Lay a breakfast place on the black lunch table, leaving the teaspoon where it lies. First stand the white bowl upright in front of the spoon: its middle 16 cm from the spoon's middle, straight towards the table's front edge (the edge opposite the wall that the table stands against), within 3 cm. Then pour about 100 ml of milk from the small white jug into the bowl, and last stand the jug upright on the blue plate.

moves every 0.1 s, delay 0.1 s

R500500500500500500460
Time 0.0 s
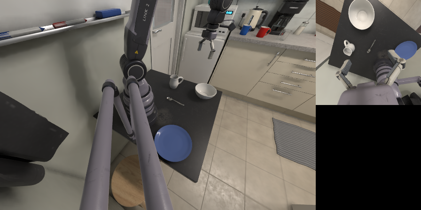C548 R559558387500600500525500403092

R502504504499499500460
R504512509498498499460
R507522516495496498460
R510531523493495497464
R512537528492494497500
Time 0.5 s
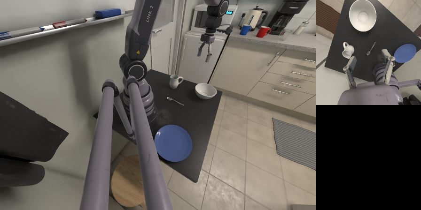C548 R561565392502600495529494405063

R514540530492493497500
R514542531491492496500
R514543532491492496500
R514544530492493497500
R514545526492494497500
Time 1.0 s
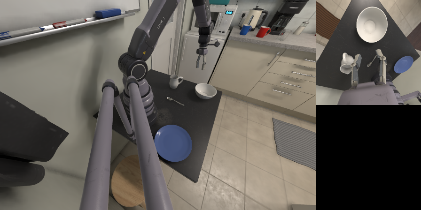C548 R569590411511597478542475413041

R513545519493495497500
R511544511495496497500
R509537504497497498500
R505526499
R503514498
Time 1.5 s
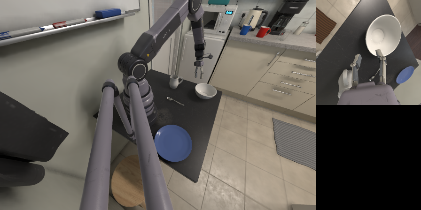C548 R574610417516594471546466418041

R501505498
hold
hold
R500501500
R501506499
R501511497
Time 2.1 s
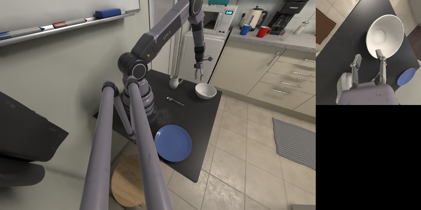C548 R575613416517594471546467418041

R502517495
R503522493
R503520494
R502516496
R502512497
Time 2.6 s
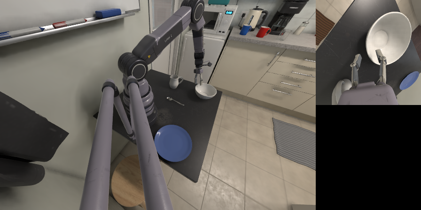C548 R576623413516594471546466418041

R501509497
R501505498
hold
hold
hold
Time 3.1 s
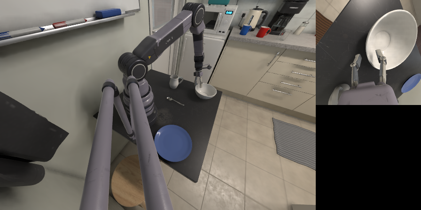C548 R577626412517594471546466418041

R500500501500499500460
hold
R500500500
hold
hold
hold
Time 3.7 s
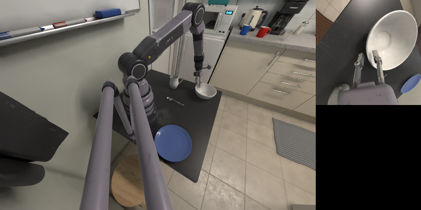C548 R577626412517594471547466418015

hold
hold
hold
hold
R500496500
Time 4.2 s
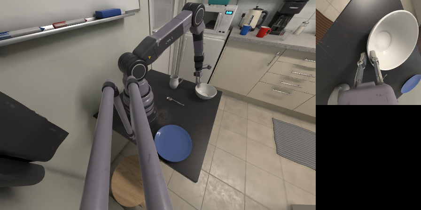C548 R577626412517594471547467418011

R500490500
R500483500
R500477500
R500477500
R500482500
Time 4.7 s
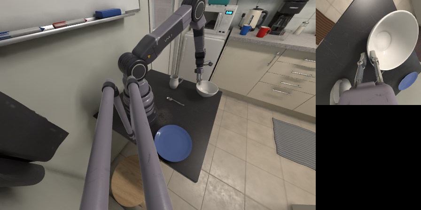C548 R576618412516594472547467418011

R500489500
R500494500
hold
hold
hold
R496499493499502499500
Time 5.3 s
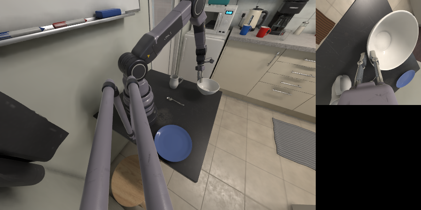C548 R576615412516594472547467418011

R492499485499503499500
R487499475499504500500
R482498467499505500500
R478498461499506500500
R476498458499506500500
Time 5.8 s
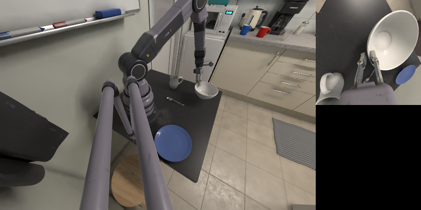C548 R569615397514594470540467414011

R476500458499506500500
R478504460499506500500
R484514471499505500500
R491522484
R496521493499501499500
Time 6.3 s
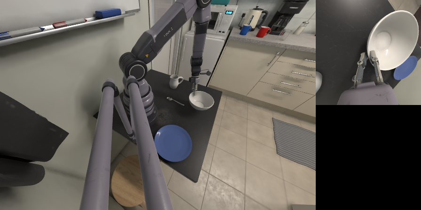C548 R559621379511594469532467411011

R499515498
R500510500
R500507500
R500503500
R500500500499500500500
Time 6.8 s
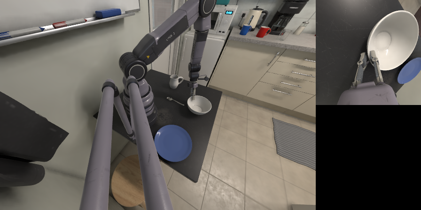C548 R559626379511594469532467411011

hold
hold
R500500501500500500540
R500499501500500500540
R500498501499500500540
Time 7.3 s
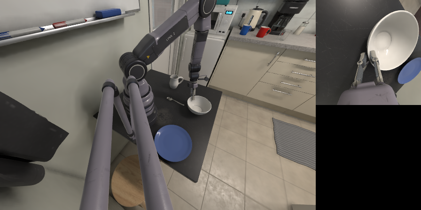C548 R559626379511594469532467411014

R500497501499500500540
R499491503500500500540
R498483506500500500540
R497474512500500503540
R495469518500501507540
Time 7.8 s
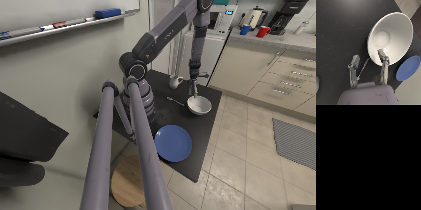C548 R558619382509594468532467411060

R493475523499502512532
R493485525499502517500
R493491526500502519500
R492493527500503519500
R492495529500503519500
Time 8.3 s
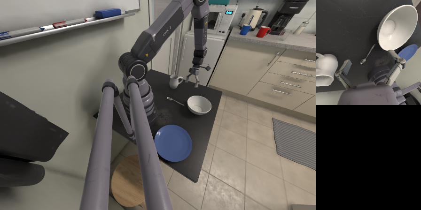C548 R554610394484593467537475410092

R492496530500502519500
R492497530499502518500
R493498530499503518500
R493498531499503519500
R492498531499502519500
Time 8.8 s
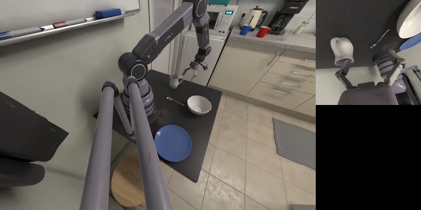C548 R550608412448579467539488409092

R492498531499502518500
R492498530499503518500
R493499528499503517500
R494499525499502515500
R495499518499501511500
